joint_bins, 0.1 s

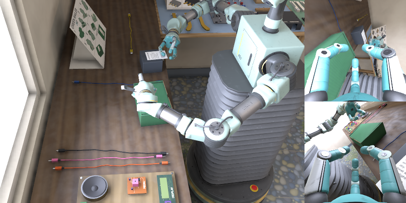R joints 4 80 -26 114 -25 47 -141, 400 -249 938, 33 93 -13, 33 -25 -91, 30, tips 0 -23 147, 20 11 146, -20 12 147. L joints 70 32 -69 77 -68 67 -75, 570 3 961, -4 -93 -37, 18 -37 91, 37, tips 0 27 147, 23 -13 146, -24 -14 146. Torso joints 305. Base. Camera 720 1084 1892, -13 -71 -69, -99 15 3

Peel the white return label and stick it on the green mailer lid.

117 131 134 127 136 129 113 54 128 128 128 128 128 128 128 128 128 128 128 128 128 128 128 128 68 128 128 128 128 128 128 128 128 128 128 128 128 128
